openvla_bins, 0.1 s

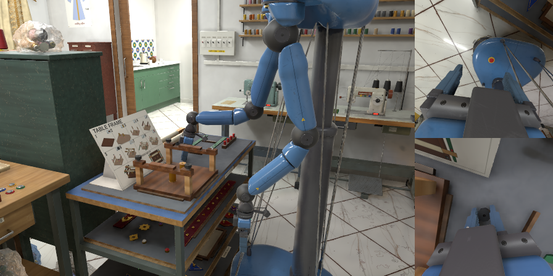R -127 104 1736, -24 93 27, -8 -30 95, 28. L 151 430 1325, 0 95 31, 15 -30 94, 94. Base. Camera 1436, 0 -95 -30

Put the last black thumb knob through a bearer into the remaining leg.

129 119 124 128 127 128 1 128 128 128 128 128 128 255 128 128 128
